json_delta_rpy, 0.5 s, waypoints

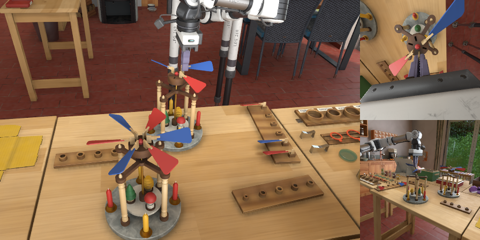R 723 -112 275, 1 -2 -100, -98 -20 -1, 3. Base. Camera 1594 -136 703, -80 2 -59, -1 100 5

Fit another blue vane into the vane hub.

{"arm": {"position": {"x": -0.2, "y": -0.5, "z": -11.4}, "rotation": {"roll": 0.9, "pitch": 0.5, "yaw": 0.5}, "grip": 0.00}}
